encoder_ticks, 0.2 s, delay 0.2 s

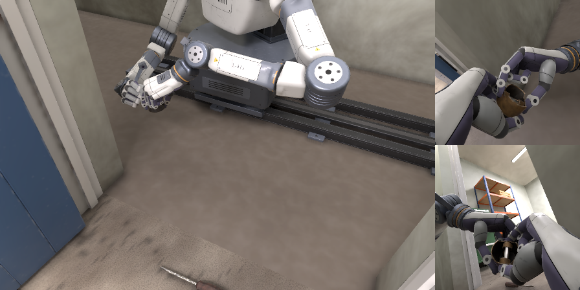R joints 25 9 -47 71 149 -52 -72, 460 142 234, -35 94 -7, 61 28 74, 21, tips 8 20 123, 15 68 125, 6 45 63, -10 43 56, -22 41 51. L joints 34 62 -55 131 33 -53 55, 465 158 217, 10 -23 -97, -94 30 -17, 24, tips 22 -19 124, 15 -72 125, 6 -46 61, -11 -43 56, -22 -42 51. Torso joints 14. Base. Camera 744 891 746, -42 -61 -67, -82 57 1
2333,2146,1515,2858,3746,1452,1234,21,8,20,123,15,68,125,6,45,63,-10,43,56,-22,41,51,2440,2752,1426,3537,2428,1442,2668,24,22,-19,124,15,-72,125,6,-46,61,-11,-43,56,-22,-42,51,14,0,0,2048

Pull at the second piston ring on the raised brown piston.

2332,2152,1519,2869,3751,1447,1236,7,20,64,106,23,27,104,6,44,63,-10,44,55,-21,41,51,2432,2766,1418,3518,2423,1471,2639,9,19,-63,107,22,-30,107,6,-45,63,-11,-43,55,-22,-42,52,14,0,0,2048
